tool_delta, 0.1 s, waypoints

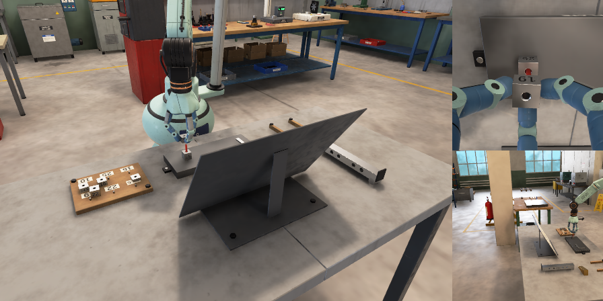R -123 418 795, 0 100 0, 100 0 0, 18, tips 0 -21 146, 15 10 145, -10 6 145. Base. Camera 1400, 0 50 86, 100 0 0

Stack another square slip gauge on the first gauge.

R499502510501501496486t500510496i488490493m508495495 B500500500
